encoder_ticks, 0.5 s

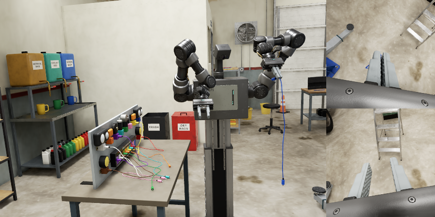R joints 142 -2 -131 141 -70 -37 50, 528 -140 1272, 88 0 -47, 0 -100 0, 33. L joints 167 34 -111 132 -81 19 14, 432 273 1453, 68 18 -71, 26 -97 0, 3. Torso joints 857. Base. Camera 2019 -238 1584, -98 -8 -17, -7 100 -5
3659,2031,557,3654,1247,1622,2613,33,3946,2432,783,3553,1124,2269,2203,3,857,0,0,2048

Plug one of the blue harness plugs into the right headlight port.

3659,2031,557,3653,1247,1622,2612,33,3945,2432,782,3552,1124,2268,2203,4,857,-9,0,2048
